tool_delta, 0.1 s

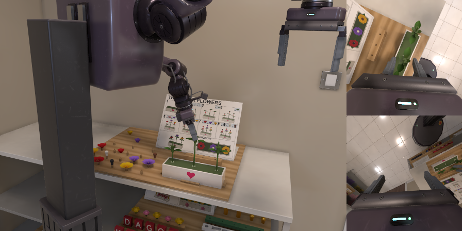R 313 64 660, 0 100 0, -70 0 71, 110. L 100 410 1081, 35 94 -1, -3 0 -100, 46. Base. Camera 622, 1 29 96, 100 -3 0

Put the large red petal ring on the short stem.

R500500500500500500500 L502499492500500500500 B500500500
